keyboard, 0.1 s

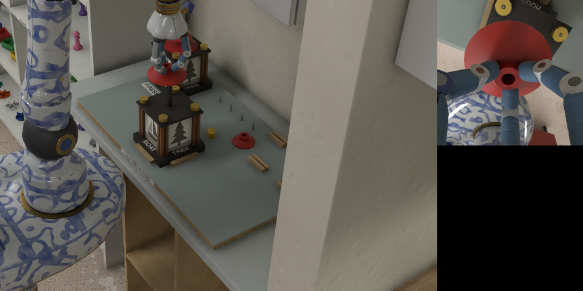R -75 923 1475, 0 100 1, 48 1 -88, 19, tips 0 -20 146, 15 8 147, -13 8 147. Base. Camera 1173, 3 62 79, 100 -5 0

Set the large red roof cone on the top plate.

> d1 f4 s2 x15
